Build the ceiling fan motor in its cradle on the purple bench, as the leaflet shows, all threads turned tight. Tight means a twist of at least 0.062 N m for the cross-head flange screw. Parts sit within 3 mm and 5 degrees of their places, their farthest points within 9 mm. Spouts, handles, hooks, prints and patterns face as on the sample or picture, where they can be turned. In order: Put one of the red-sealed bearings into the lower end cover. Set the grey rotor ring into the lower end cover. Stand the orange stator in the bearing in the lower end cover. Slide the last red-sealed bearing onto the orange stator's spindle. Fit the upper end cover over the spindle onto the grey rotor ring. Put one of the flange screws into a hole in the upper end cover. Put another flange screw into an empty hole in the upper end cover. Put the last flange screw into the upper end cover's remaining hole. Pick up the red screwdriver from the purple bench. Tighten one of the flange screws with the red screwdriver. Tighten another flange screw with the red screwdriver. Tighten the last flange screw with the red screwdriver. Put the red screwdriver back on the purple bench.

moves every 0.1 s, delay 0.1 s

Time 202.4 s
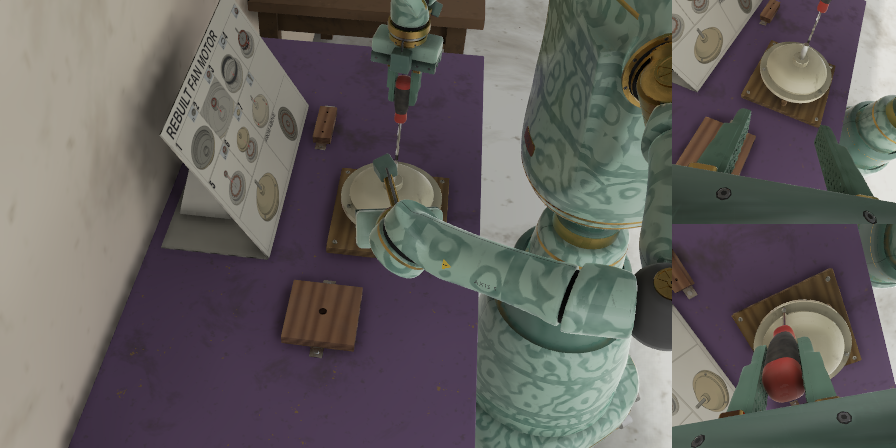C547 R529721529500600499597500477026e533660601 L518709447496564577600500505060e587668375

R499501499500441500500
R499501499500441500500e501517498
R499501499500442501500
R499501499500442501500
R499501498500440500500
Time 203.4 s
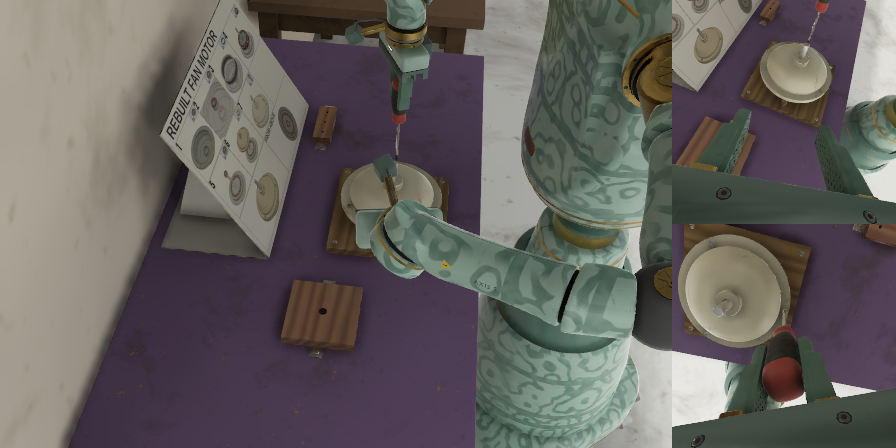C547 R527721528500600500459500591026e535678599 L518709447496564577600500505060e587668375

R502501499501441500500
R502501500500441500500e505518494
R503502500500441500500e504514496
R503502500500442501500
R502501500500442500500
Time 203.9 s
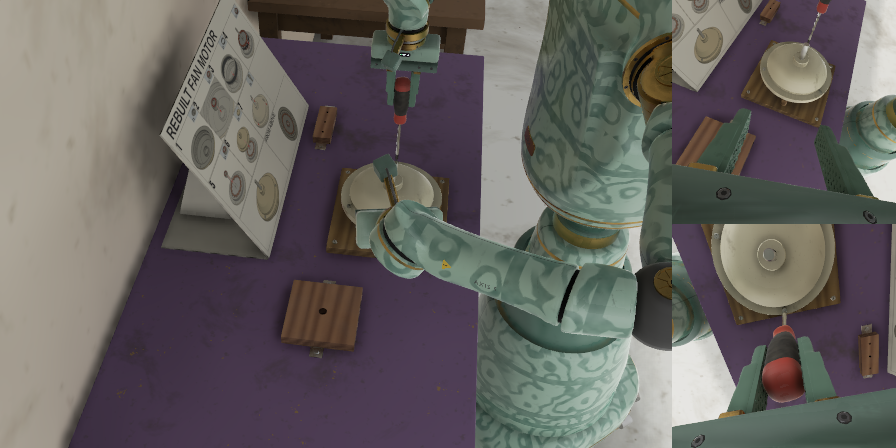C547 R528721527500600500401500513026e537687596 L518709447496564577600500505060e587668375

R502502501500444500500
R501506501500466500500
R501509500501492500500
R500507499501523500500
R499504499500547500500e496488504
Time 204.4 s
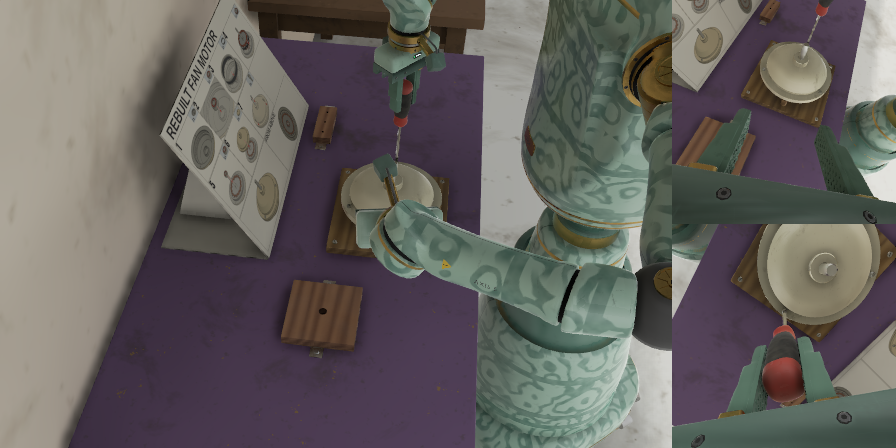C547 R529723528500600500424500435026e540694594 L518709447496564577600501505060e587668375

R498504500499558500500e495485506
R498503500500561500500e494483506
R498503501500561499500
R498503501500561500500
R499503501500560500500
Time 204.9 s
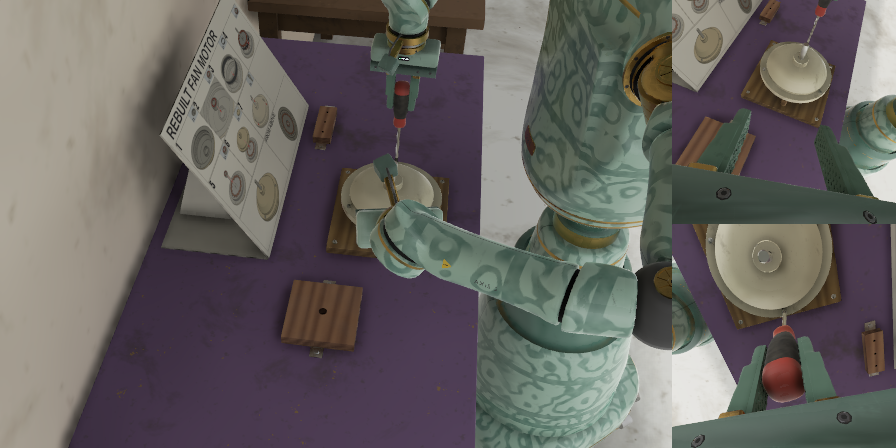C547 R528723527500600500405500530026e537685597 L518709447496564577600501505060e587667375

R499503502500560500500e496484505
R499503502500561499500
R500503502500560500500
R501503502500560500500
R501503502499561500500e499486505
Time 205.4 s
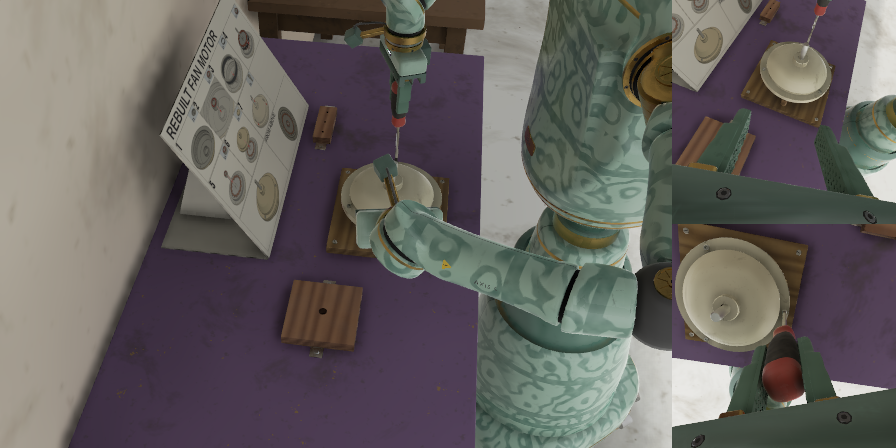C547 R527723528500600500474500597026e534675599 L518709447496564577600500505060e587667375

R501503502499561500500
R502503502499560499500
R502503501499560499500
R502503501500561499500
R502503500500560499500e498486500
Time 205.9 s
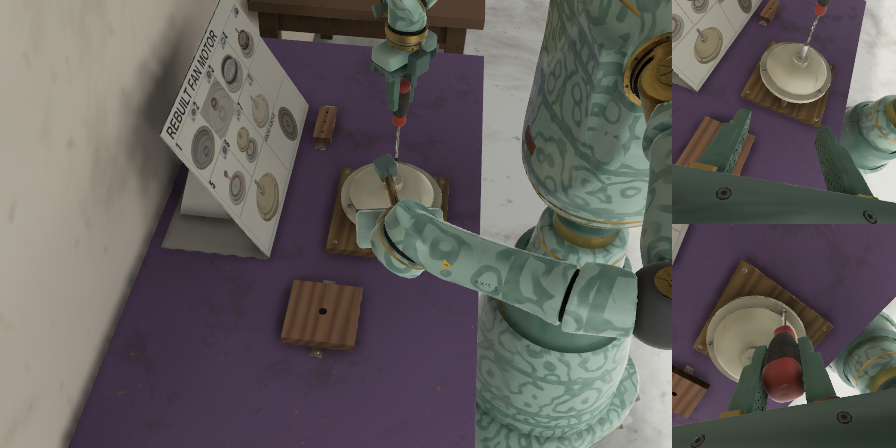C547 R528723529500600500576501565026e533667601 L518709447496564577600501505060e587667375

R503503500500561500500
R503503500499560500500
R502503499499560500500
R502503499499560500500
R502503498499561500500e499486497
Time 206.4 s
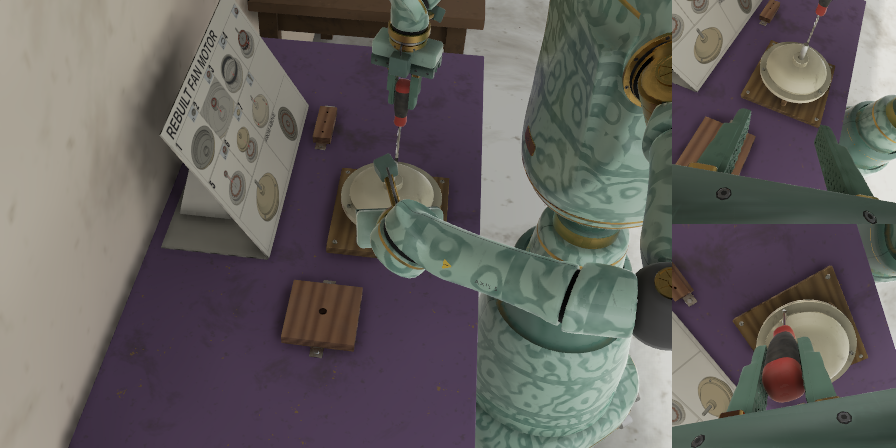C547 R529723529500600500592500460026e532658600 L518709447496564577600501505060e587668375

R501503498499560500500
R500503498499560500500
R500503498499560500500
R500503498499560500500
R499503498499561500500e500485495
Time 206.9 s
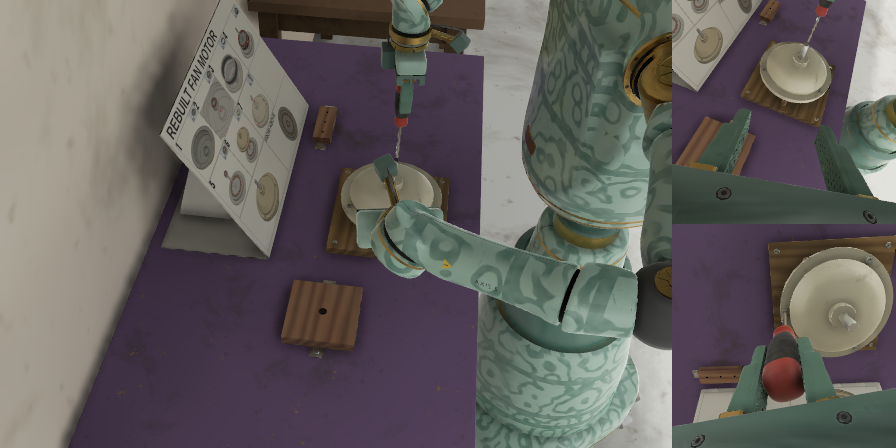C547 R530723528500600500493500400026e532649598 L518709447496564577600501505060e587667375

R499503499500556500500
R499503499500535500500
hold
hold
R500503501
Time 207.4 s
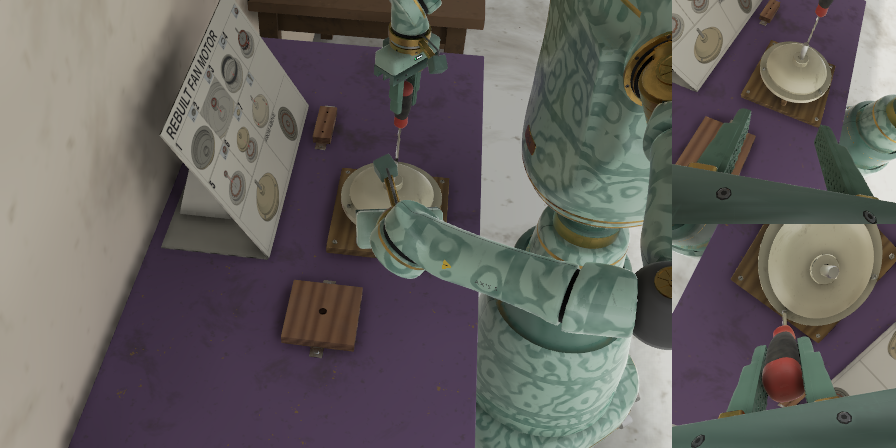C547 R529723527500600500426500433026e532643595 L518709447496564577600500505060e587667376

hold
R500499501500500500500
R500495501500494500500
R501495501500474500500
R502499501500453500500e500514506
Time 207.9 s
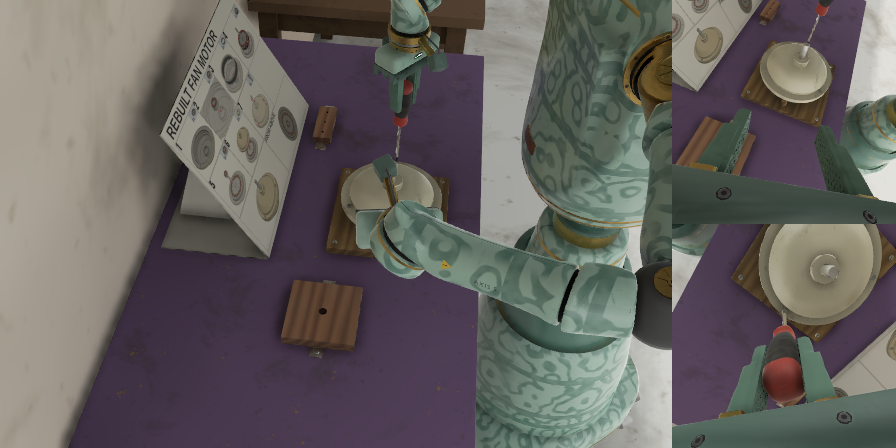C547 R529722527500600500427500432026e532643595 L518709447496564577600500505060e587667375

R502501502500443500500
R501501502500441500500
R500500502500440500500
R500501502501441500500
R500501502501441501500
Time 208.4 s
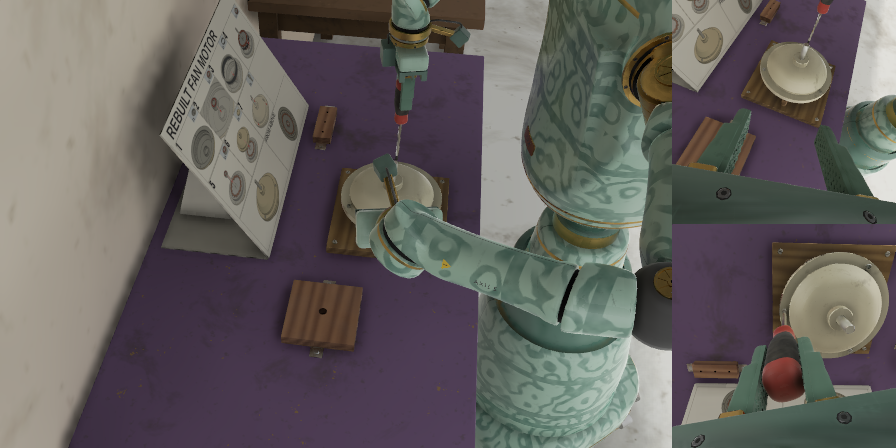C547 R529721528500600499511499401026e532651599 L518709447496564577600501505060e587667375

R499501502500441500500e502518506
R499501502500442500500
R499501501500441500500
R498501500500441501500
R498501500501441501500
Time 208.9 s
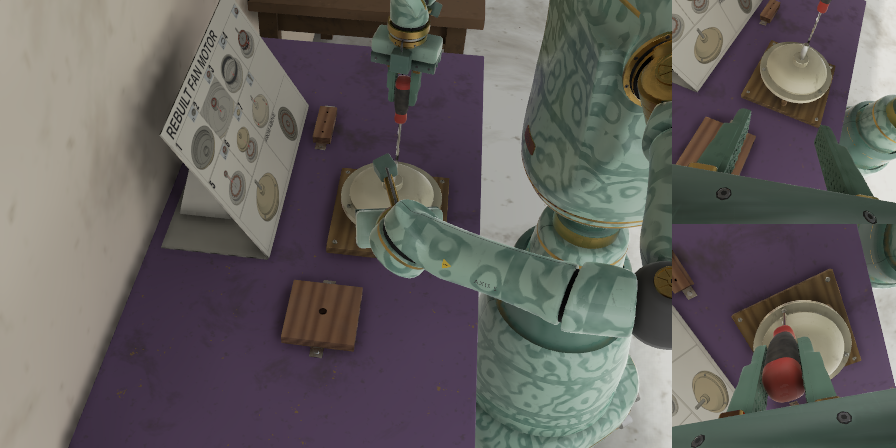C547 R529721529500600500597500477026e533660601 L518709447496564577600501505060e587667375

R499501500501441500500e501517499
R499501499500441500500
R498501499500441500500
R499501499500441501500
R500501498500442501500e502517497
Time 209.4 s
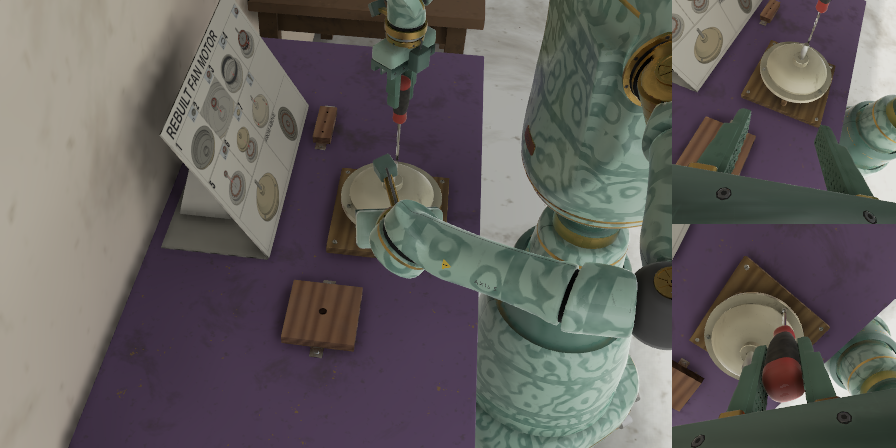C547 R528721529500600500563500578026e534669601 L518709447496564577600500505060e587667375

R500501498500442500500
R500501498501441500500
R501501498500441501500e502517494
R501501498500441501500
R502501498500441500500
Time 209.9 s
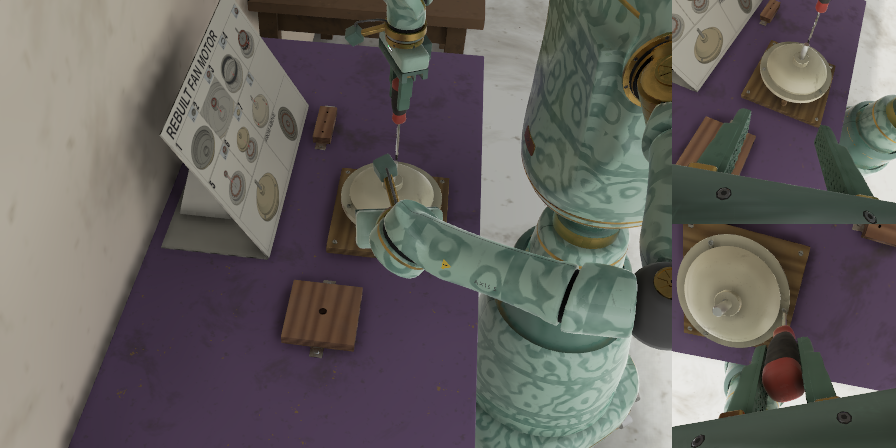C547 R527721528500600500459500591026e535679599 L518709447496564577600500505060e587668375

R502501499500441500500e504517493
R502501499501440500500
R502501500501441500500e503510495
R502501500500442500500
R503502501500441500500
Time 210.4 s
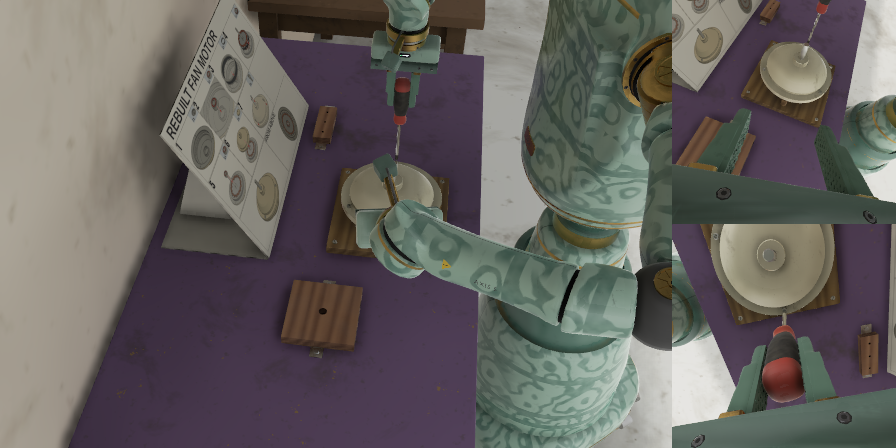C547 R528721527500600500400500502026e537687596 L518709447496564577600501505060e587667375

R503503501500445500500
R501506500500466501500
R500508500500493500500
R500506500500523500500
R499504500500547500500e495489505
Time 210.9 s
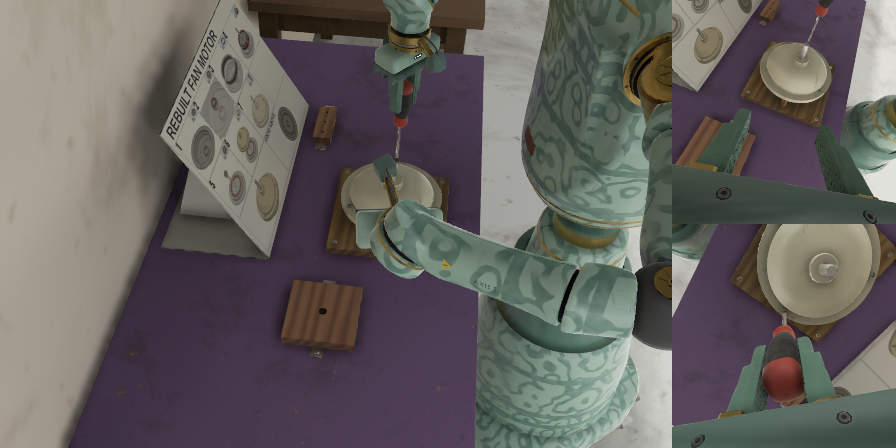C547 R529723528500600500425500434026e540694594 L518709447496564577600500505060e587667375

R498504500500558500500e494485505
R498504500500560499500e493482506
R498503500500561499500e494481506
R499503501500561500500
R499503501500560500500
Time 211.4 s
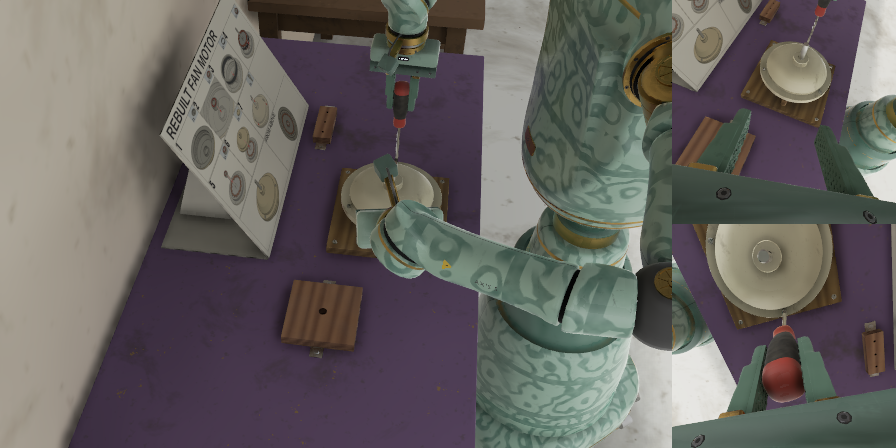C547 R528723527500600500405500530026e537686597 L518709447496564577600501505060e587667375

R499503502500561500500e495483505
R499503502500560499500
R500503502500560499500
R501503502500561500500
R501503502500561500500e498484504
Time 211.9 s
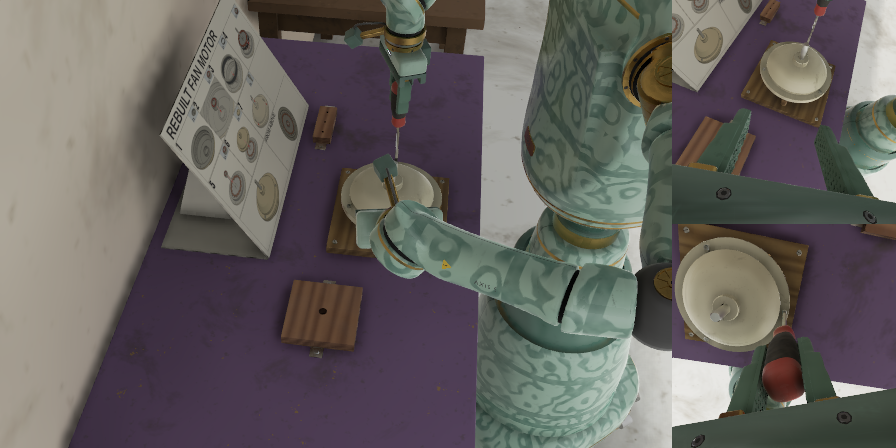C547 R527723528500600500485500599026e534676599 L518709447496564577600500505060e587668375

R501503502499561500500
R502503502499561500500
R502503501499560500500
R502503501500560499500e498485500
R502503500499561499500
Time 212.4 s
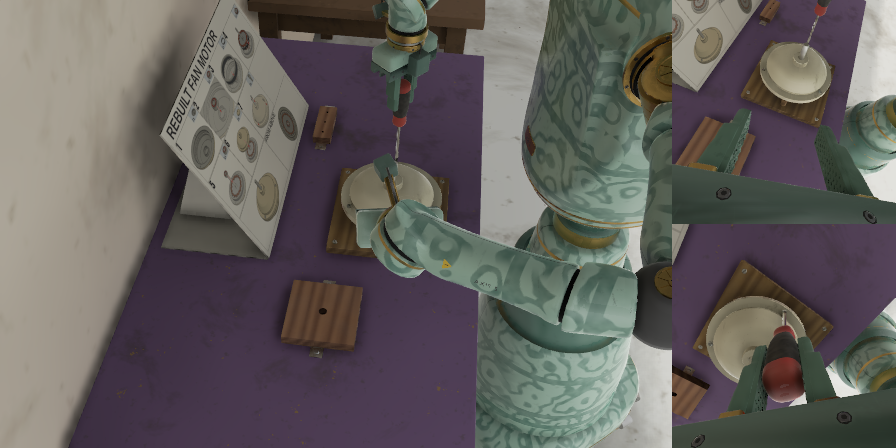C547 R528723529499600500583501556026e533667601 L518709447496564577600501505060e587668375

R503503500499560500500
R503503500499560500500
R502503499499561500500e499487499
R501503498499560499500
R501503498499561500500
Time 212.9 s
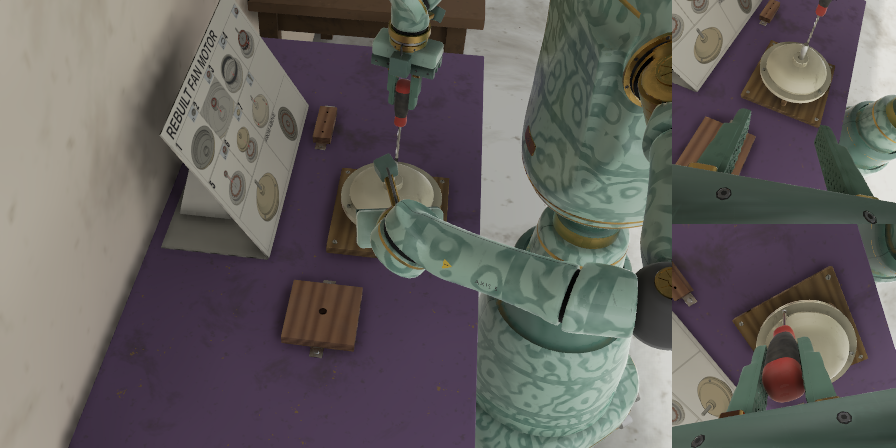C547 R529723529500600500587500450026e533659601 L518709447496564577600501505060e587667375

R501503498499560500500
R501503498499560500500
R500503498500560500500
R500503498500560500500e499485495
R499503499499560500500
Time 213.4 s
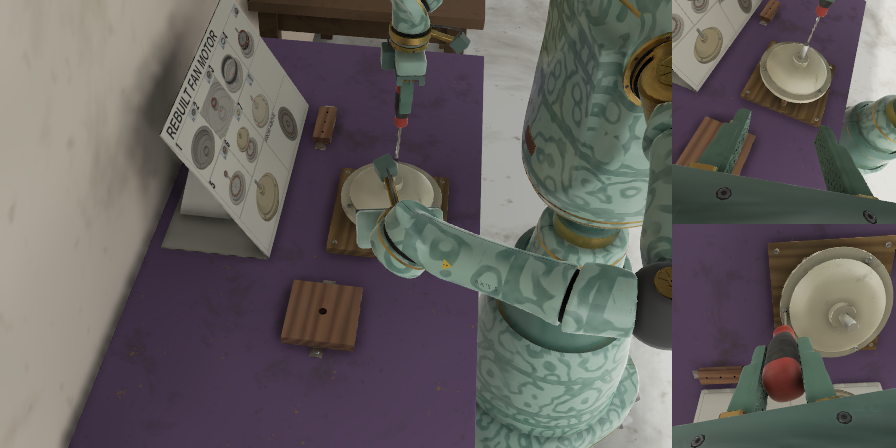C547 R529723528500600500503500400026e532650598 L518709447496564577600501505060e587667375

R499503499499556500500
R500503499500536500500
hold
hold
R500503501
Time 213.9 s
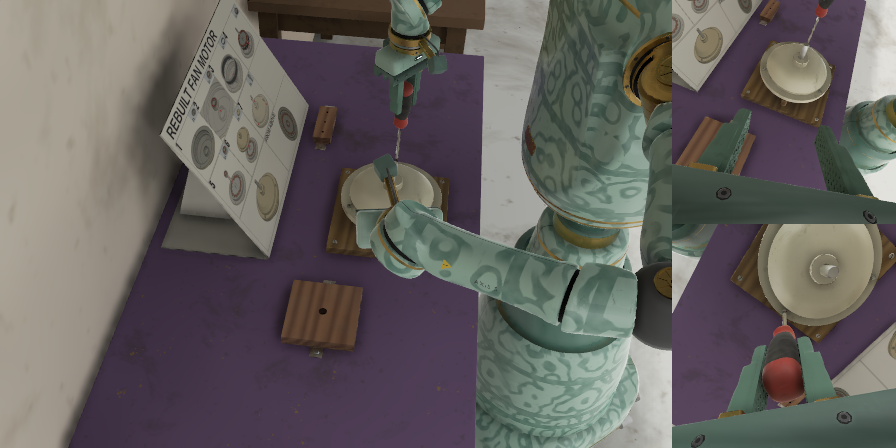C547 R529723527500600500426500433026e532644595 L518709447496564577600500505060e587667375

hold
R500499501500500500500
R500495501500494500500
R501495501500474500500
R502499501500453500500e500514506
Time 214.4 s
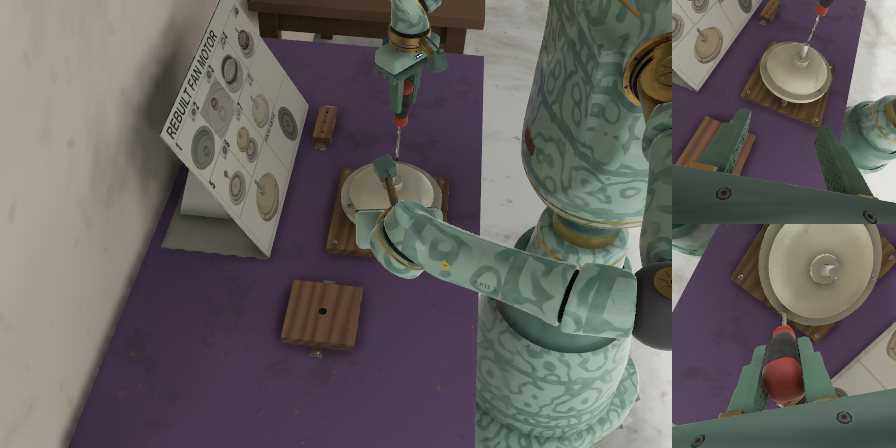C547 R529722527500600500428500430026e532644596 L518709447496564577600500505060e587667375

R502501502500443500500
R501501502500441500500
R500500502501441500500
R500501502501441500500
R500501502500441500500
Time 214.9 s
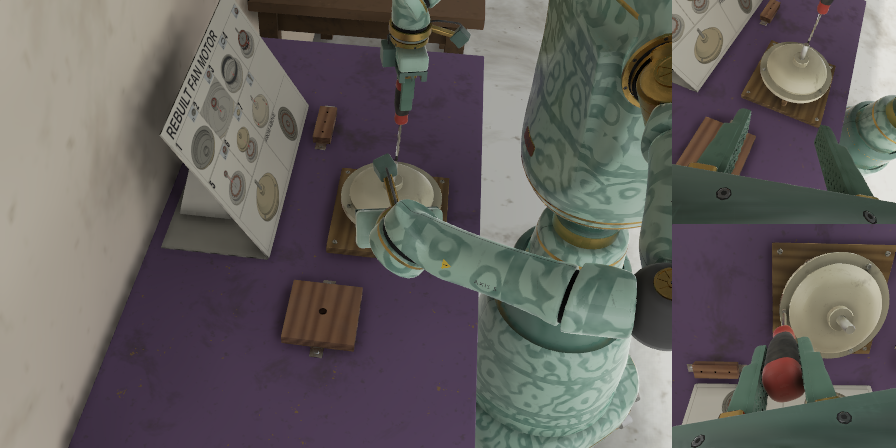C547 R529721528500600500521500402026e532652599 L518709447496564577600501505060e587668375

R499501502500441500500e502518505
R499501502500441501500
R499501501500441501500
R498501501501441500500
R498501500501441500500
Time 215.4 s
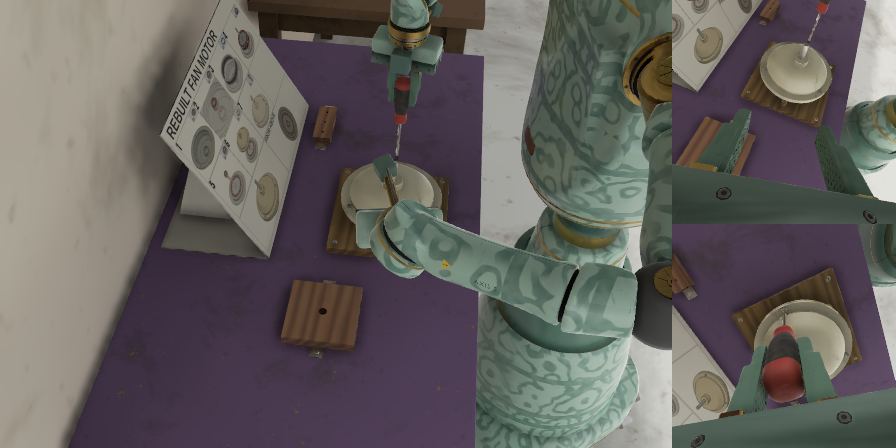C547 R529721529500600499594500466026e533661601 L518709447496564577600501505060e587667375

R498501499500441500500e502519501
R498501499500441500500
R499501499500441501500
R499501499500441501500
R500501498500441500500
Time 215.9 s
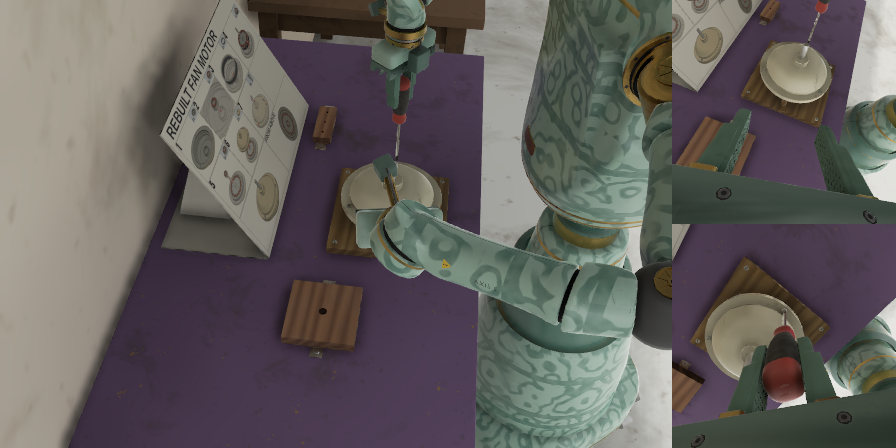C547 R528721529500600500564500577026e534670601 L518709447496564577600500505060e587667375

R500501498500441500500e502518495
R500501498500441501500
R501501498500441501500
R501501498500441501500e503517494
R502501499500442500500
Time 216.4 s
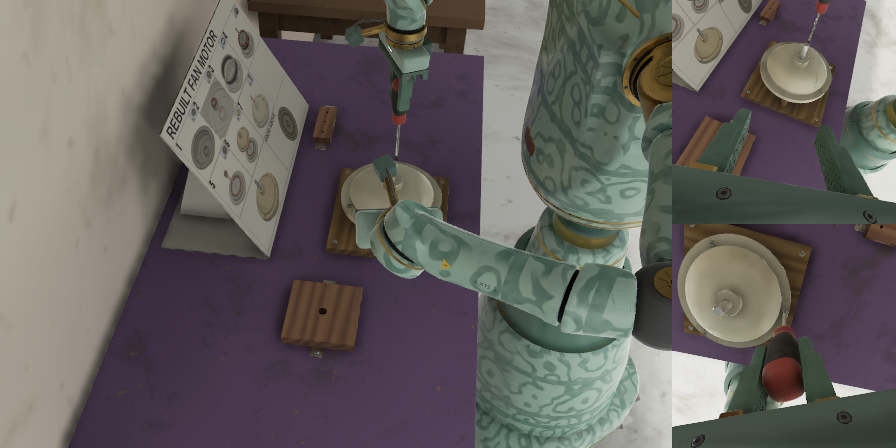C547 R527721528500600500458500591026e535679599 L518709447496564577600500505060e587668375

R502501499501441500500
R502501499501441501500
R502501499500440500500
R503501500500441500500
R503502501500441500500
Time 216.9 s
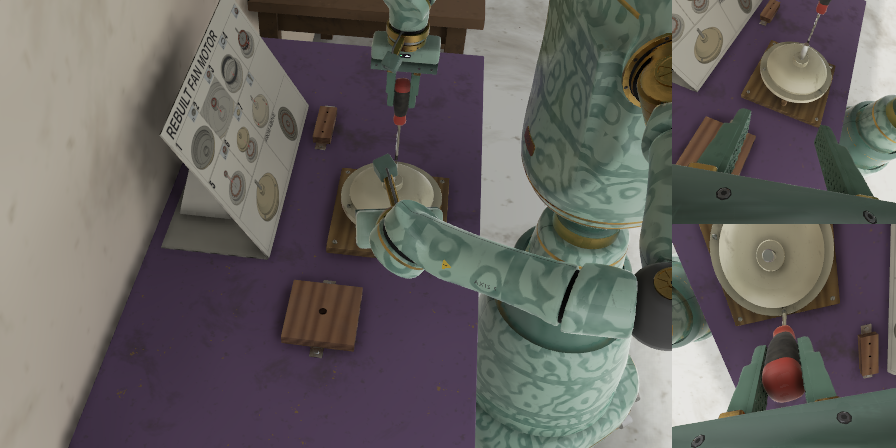C547 R528721527500600500400500502026e537688596 L518709447496564577600501505060e587668375

R502503501501445500500
R501506501501466500500
R500508500500493500500
R500506500500522500500
R499504500500544500500e496489504
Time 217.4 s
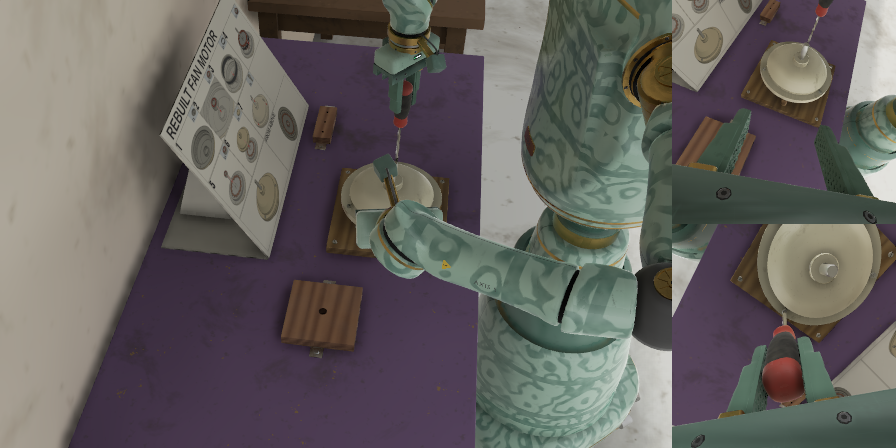C547 R529723528500600500425500434026e540695594 L518709447496564577600500505060e587668375

R498504500500554500500e495486505
R498503500500557500500e494484505
R498503500500557500500
R498503501500556500500
R499503501500556500500
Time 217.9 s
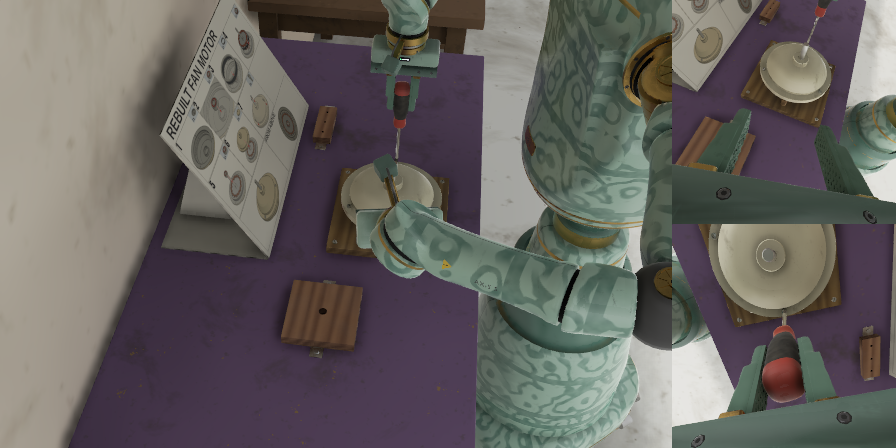C547 R528723527500600500403500523026e537687596 L518709447496564577600500505060e587668375

R499503501500557500500e496484505
R499503502500557500500
R500503502500557500500
R500503502500557500500e497485505
R500503502499557499500
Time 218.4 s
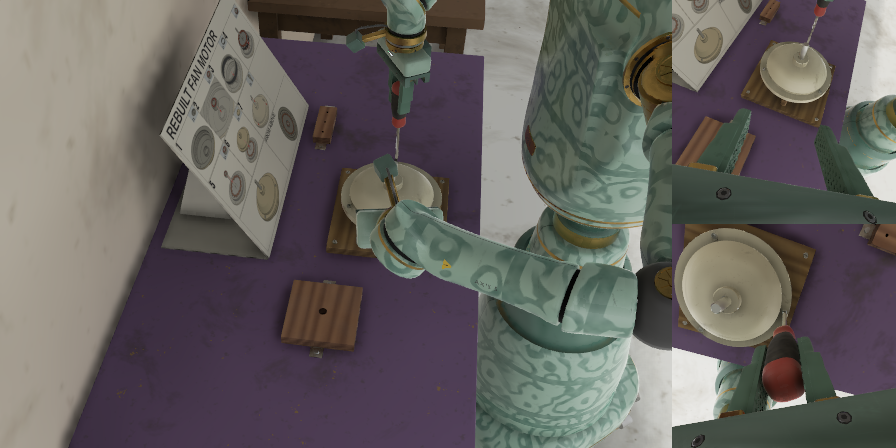C547 R527723528500600500462500592026e535678599 L518709447496564577600501505060e587667375

R501503502499557500500
R502503502500557500500
R502503501500556500500
R502503501499557499500e499487502
R502503501499557499500
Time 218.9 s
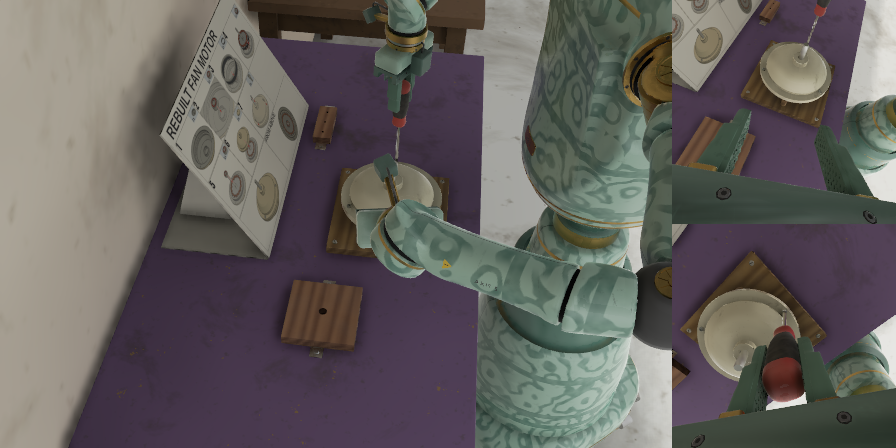C547 R528723529499600500569500573026e534669601 L518709447496564577600501505060e587667375

R502503501499553500500
R501503500500534500500
R500503500500513500500
hold
hold
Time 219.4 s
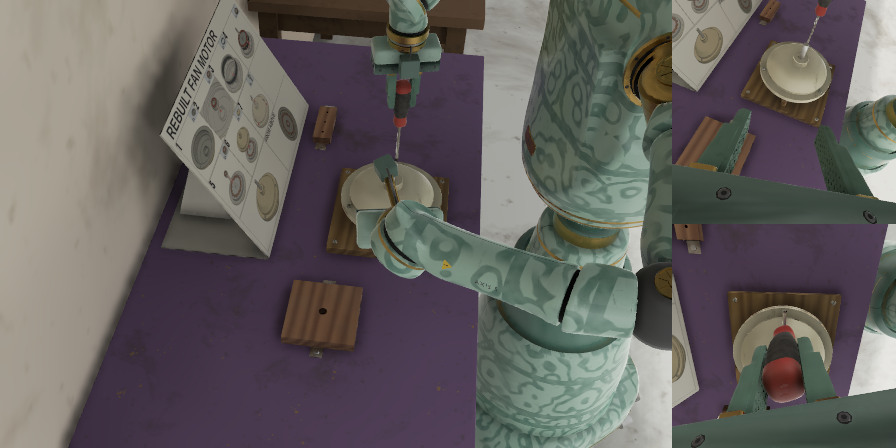C547 R528723529500600500599500511026e533664601 L518709447496564577600501505060e587667375

hold
R501503500500519500500
R501503500499536500500
R502503500499541500500e500493501
R501503500499540500500
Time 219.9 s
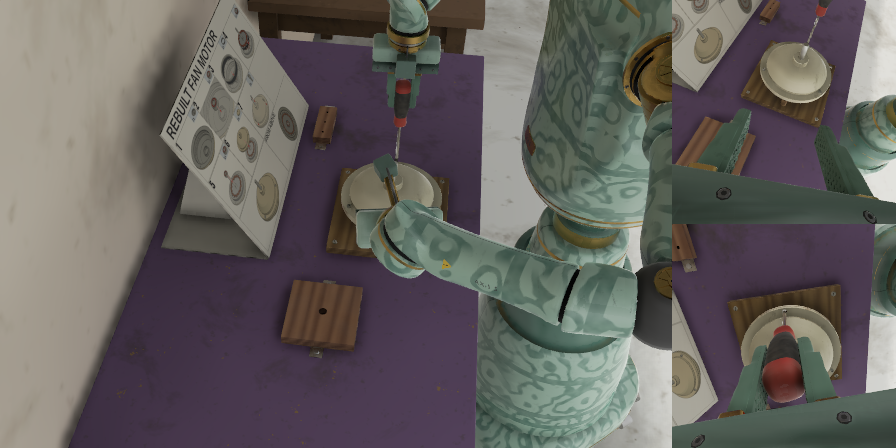C547 R529723529500600500599500486026e533662601 L518709447496564577600501505060e587667375

R501503500500526500500
R500503500500511500500
hold
hold
hold
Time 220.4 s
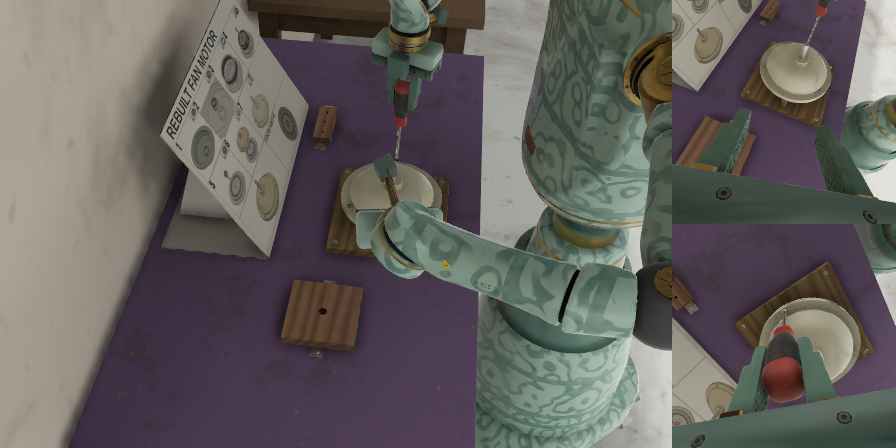C547 R529723529500600500588500453026e533660601 L518709447496564577600501505060e587667375

R500502500500499500500
R500500500500495500500
R500493500498490500500
R500483499495484500500
R500474497491472502500
R499468494488461504500
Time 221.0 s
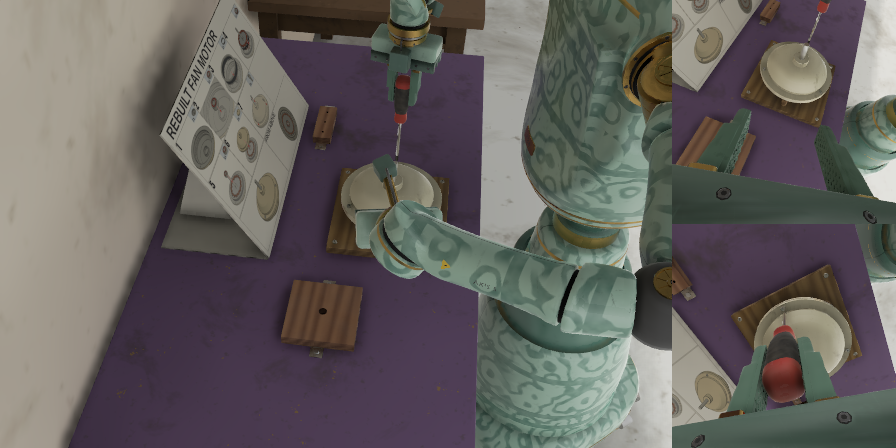C547 R529721529500600498593499463026e533659603 L518709447496564577600500505060e587667375

R497466491487455506500
R495467487486454508500
R492472481486454511500e501516500
R488477475485454513500 L500501502
R484487469485455516500 L500501512
